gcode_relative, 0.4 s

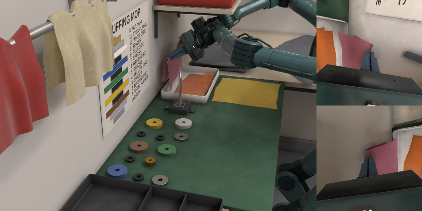R 668 -236 167, 85 0 -52, -52 -1 -85, 2. L 666 -44 162, 85 0 -53, 53 -1 85, 2. Base. Camera 255 1420 700, 27 -85 -44, -95 -30 -1

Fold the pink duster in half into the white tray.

T1 G91 G1 X-2.1 Y-0.1 Z-2.9 A0.0 B1.2 C0.0 S0.0
T2 G91 G1 X-1.2 Y0.5 Z-3.8 A0.0 B1.2 C0.0 S0.0
